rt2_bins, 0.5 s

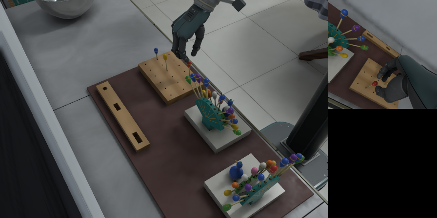R 496 -223 998, -2 7 -100, 100 0 -2, 16, tips 15 32 124, 23 62 125, 7 62 125, -10 40 66, -21 39 59. Base. Camera 905 301 1585, -32 -52 -79, -85 53 0

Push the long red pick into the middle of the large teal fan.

0 128 131 112 130 127 126 231 128 131 128 128 123 128 128 125 128 128 128 128 128 128 128 128 128 128
